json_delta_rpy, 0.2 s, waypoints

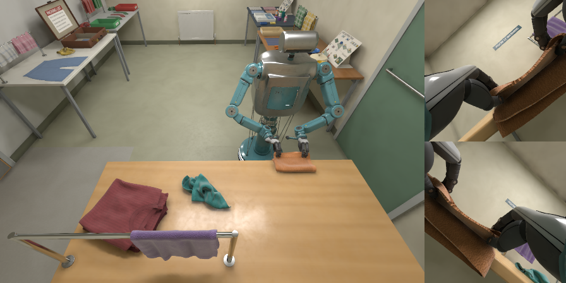R 546 -94 830, 85 10 -51, 51 6 86, 2, tips 17 38 124, 22 55 125, 5 56 124. L 551 69 830, 85 -11 -51, -51 6 -86, 3, tips 16 -38 124, 21 -55 125, 5 -56 124. Base. Camera 1347 -516 1793, -70 0 -72, 1 100 -1

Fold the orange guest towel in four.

{"right": {"position": {"x": -0.5, "y": 0.1, "z": -0.1}, "rotation": {"roll": 0.0, "pitch": -0.2, "yaw": 0.0}, "grip": 0.00, "thumb": {"thumb_x": 0.1, "thumb_y": 17.5, "thumb_z": -6.8}, "index": {"index_x": -1.6, "index_y": -11.4, "index_z": -4.4}, "middle": {"middle_x": 0.1, "middle_y": -4.4, "middle_z": -2.2}}, "left": {"position": {"x": -2.5, "y": 0.1, "z": -0.9}, "rotation": {"roll": 0.1, "pitch": 0.1, "yaw": 0.0}, "grip": 0.00, "thumb": {"thumb_x": 0.8, "thumb_y": -18.1, "thumb_z": -7.2}, "index": {"index_x": -1.2, "index_y": 12.3, "index_z": -5.0}, "middle": {"middle_x": 0.1, "middle_y": 5.1, "middle_z": -2.5}}, "base": {"forward": 0.0, "left": -0.6, "turn_left": 0.0}}
